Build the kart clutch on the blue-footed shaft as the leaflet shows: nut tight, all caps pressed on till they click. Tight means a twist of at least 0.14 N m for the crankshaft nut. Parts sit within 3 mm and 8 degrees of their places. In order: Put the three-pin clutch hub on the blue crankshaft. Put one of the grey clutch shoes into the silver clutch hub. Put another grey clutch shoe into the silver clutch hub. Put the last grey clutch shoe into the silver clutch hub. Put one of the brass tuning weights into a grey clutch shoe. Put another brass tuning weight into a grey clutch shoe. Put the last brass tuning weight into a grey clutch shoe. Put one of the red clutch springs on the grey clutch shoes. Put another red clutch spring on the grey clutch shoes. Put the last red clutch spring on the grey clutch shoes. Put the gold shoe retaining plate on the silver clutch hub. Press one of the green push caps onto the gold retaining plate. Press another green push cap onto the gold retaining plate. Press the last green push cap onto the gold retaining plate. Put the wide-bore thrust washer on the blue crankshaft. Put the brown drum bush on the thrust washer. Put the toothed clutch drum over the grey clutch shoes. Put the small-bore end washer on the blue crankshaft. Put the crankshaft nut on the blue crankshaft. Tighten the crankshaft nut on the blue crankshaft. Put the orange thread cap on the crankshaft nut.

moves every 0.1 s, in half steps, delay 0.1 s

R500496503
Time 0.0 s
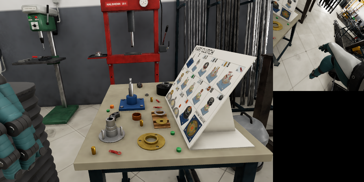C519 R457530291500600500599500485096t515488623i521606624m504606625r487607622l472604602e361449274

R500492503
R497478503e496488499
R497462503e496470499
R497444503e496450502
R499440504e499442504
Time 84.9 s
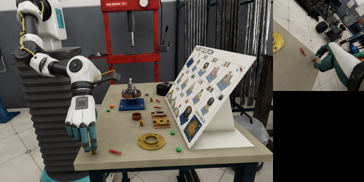C519 R465576354500600500516500401024t515527624i523566625m506567625r490540566l479539560e394518426

R499512504
hold
hold
hold
Rt500506500i500496500m500496500
hold
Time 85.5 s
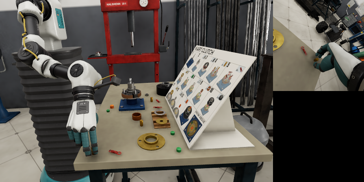C519 R465578354500600500516500401019t515530625i523564625m506565625r490540566l479539560e395518427

Rt500505500i500496500m500496500
Rt500505500i500496500m500496500
Rt500504500i500496500m500496500
Rt500504500i500496500m500496500
Rt500505500i500496500m500495500
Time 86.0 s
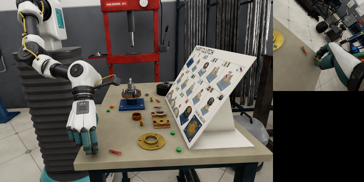C519 R465578354500600500516500401007t515536625i524558625m506559625r490540566l479539560e395518427

Rt500505500i500496500
Rt499500500i500495500m501500500
Rt500505498i500499499m500499499r500500499l500500499
Rt501510496i499498498m500496498r500500497l500500498
Rt501512496m499495498l501500497
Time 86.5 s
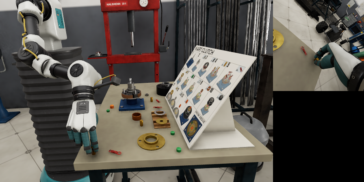C519 R465578354500600500516500401004t515538624i524556625m507558625r490540565l478539559e395518427

Rt501508497r500500497
Ri499496499r500500497l501501497
Rr500500497
Rr500500497l500500498
R499492502t500508498r500500497l500500498
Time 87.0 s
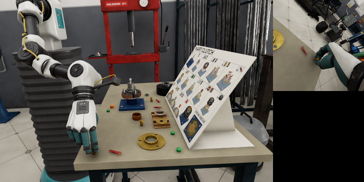C519 R465578354500600500516500401003t516538624i523557625m506557625r490540561l479540555e395518427

R499474502l500500498
R500452506r500501497l500501498
R509436523500498500500t500509497l500501498
R521432546500494500500
R535440577500492500500t501510497i499496499m500495498r500501499l500501499
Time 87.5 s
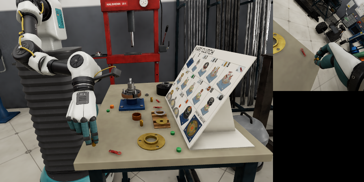C519 R467568358500600500517500401003t515539624i523557625m506557625r490541557l478541552e391517424

R544450600500492500500t501510496i499495498m500494497l500501499
R547462615502492501500r499501499
R548464619r499502499
R547468621502494501500
R547468621500494500500
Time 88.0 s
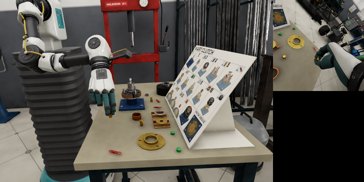C519 R478559384500600500523500403003t516538624i523556625m506557625r490543556l478542551e395523432

R546468620500494500500
R544468618500496500500
R546466620502496501500
R546468620502494501500
R546470620500494500500
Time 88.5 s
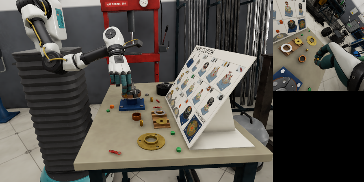C519 R489552412500600500527500404003t516538624i523556625m506557625r490543556l478542551e408530453

R540476617500494500500
R537482615500492500500
R531492602500492500500
R519512574500494500500
R509532542
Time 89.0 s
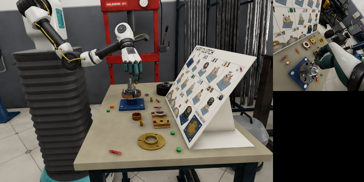C519 R498550437500600499532499405003t516538624i523556625m506557625r490543556l478542551e417531474

R501546514
R499546504501500498500
R497528500
hold
hold
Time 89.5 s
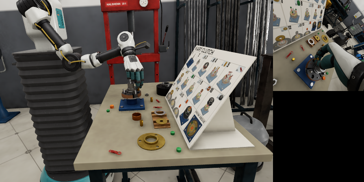C519 R499558438500600500533500405003t516538624i523556625m506557625r490543556l478542551e414533476

hold
R499502502
R497510500
R497514500t500510497
R499510502
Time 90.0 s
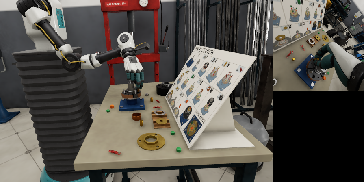C519 R499560438500600500533500405003t516538624i523556625m506557625r490543556l478542551e414533476

R499504502
hold
hold
hold
R499502502
R497508500
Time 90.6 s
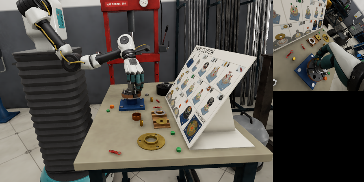C519 R499561438500600500533500405003t515538624i523556625m506557625r490543556l478542551e413533476

R496508502
R493502505
Rt500508497i500497499
Rt499507498i500498499m500496498
R499496502m500495498
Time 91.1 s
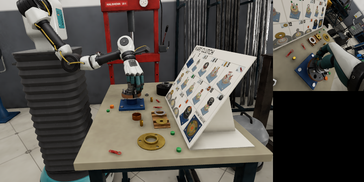C519 R498563438500600500533500405003t515538624i524556625m506557625r490543556l478542551e413534476

R500496500t500508497i499497499
R501496498t500510497i499496499m499494497
hold
hold
hold
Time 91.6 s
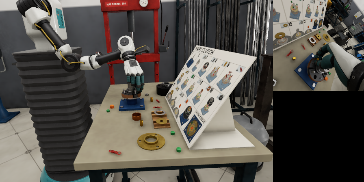C519 R499563438500600500533500405003t515538624i524556625m506557625r490543556l478542551e413534476

hold
Rt500506498i499498499m500497498
Rt500501500i500499500m500499500
Rt500498500i500502500m500502500
Rt500496500i500504500m500504500
hold
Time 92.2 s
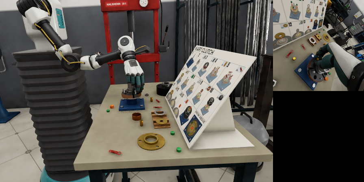C519 R499563438500600500533500405006t515536625i524557625m506558625r490543556l478542551e413534476

hold
Ri501500500
Ri500499500m500501500
R497488503
R497472503
R498452499500496500500
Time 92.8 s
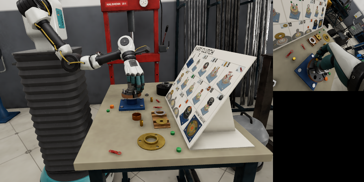C519 R499562438500600500533500405011t515534624i524559625m506561625r490543556l478542551e413533476

R498436490500492500500
R501430474500482500500t500499500i500501500m500499500r500499502l500499501
R500432450500466500500r500498506l501498505
R502442426500450500500t500499500i500502501m500500501r500499504l500499504
R502456410500440500500t500499500r501497504l501499506
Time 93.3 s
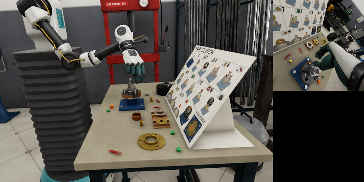C519 R499548431500600500547500412012t515533624i524560625m506561625r490542560l478540554e414531464

R503472406500436500500i500501500r500498504
R502486408500434500500l501499503
R504502409500434500500r500500502
R504524414501438498500r500500502l500500501
R504546424501446498500l500500501
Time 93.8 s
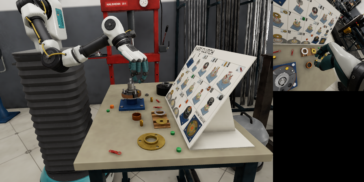C519 R500545409499600500586501448014t515532624i524561625m506561626r490539564l479539559e405522437

R500566435500456497500r500501501
R500578445500464497500r500501501
R500580453500470497500
R500572466501476498500
R500558482500486500500
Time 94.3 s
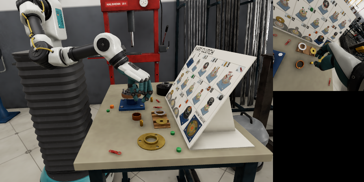C519 R501561394500600500598500480014t515532624i524561625m506561626r490540566l479539560e405518431

R498540493500492500500
R499520502
hold
hold
hold
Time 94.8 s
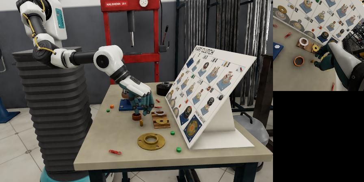C519 R501569392500600500599500485014t515532624i524561625m506561626r490540566l479539560e407518433

R496516499t500495500i500505500m500505500
R497534497
R497546497
R499538502
R497522503
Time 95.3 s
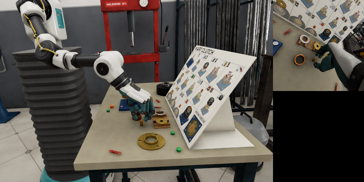C519 R501577391500600500599500485023t515528624i524566625m506566626r490540566l479539560e409518435

hold
hold
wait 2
Rt500505500i500496500m500495500
hold
Rt500505500i500496500m500494500
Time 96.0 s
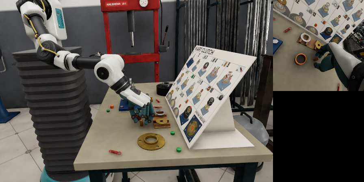C519 R501578391500600500599500485017t515531624i524563625m506563626r490540566l479539560e409518435

Rt500504500i500496500m500494500
Rt500504500i500496500m500494500
Rt500504500i500495500m500494500
Rt500505500i500495500m500494500
Rt500503500i500495500m500495499
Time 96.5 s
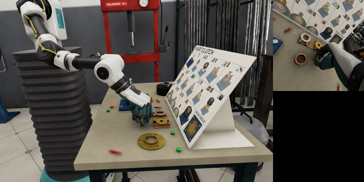C519 R501578391500600500599500485005t515536625i524558626m506554626r490540566l479539560e409518435

Rt500504498i499499499m500499498
Rt501508497i499498499m500498498r500500498l500500498
Rt501513496i499496498m500497498r500500497l501500497
Rt501511496i499494497m500496498r500500497
Rt501510497i498492497m500496498r500500497l501501497
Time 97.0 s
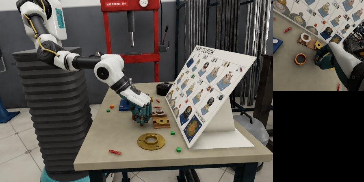C519 R501578391500600500599500485001t515539624i524558626m506552625r490540564l479539558e409518435

Ri498491497r500500497
Rm500497499r500500497l500500498
Rr500500497l500500498
R497492503
R497474503m500498500r500501497l500501498
